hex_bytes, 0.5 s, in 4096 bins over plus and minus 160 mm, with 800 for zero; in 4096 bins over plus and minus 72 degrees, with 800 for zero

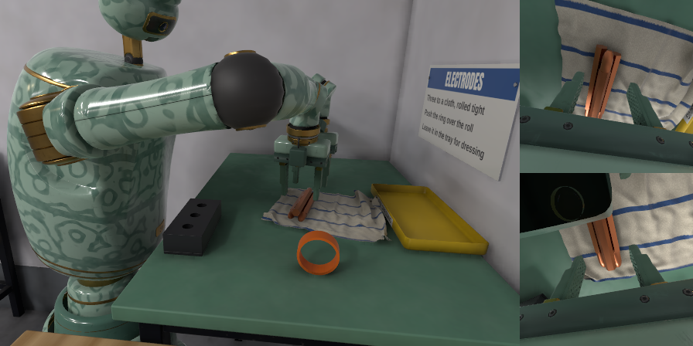R 97 264 714, 3 99 10, 94 0 -34, 61. L 131 265 800, -3 100 -9, 94 -1 -33, 60. Base. Camera 1184, 1 30 95, 100 -3 0

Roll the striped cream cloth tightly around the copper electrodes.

7EF7F68A480080080079180F7F18A18008007F973B800800800
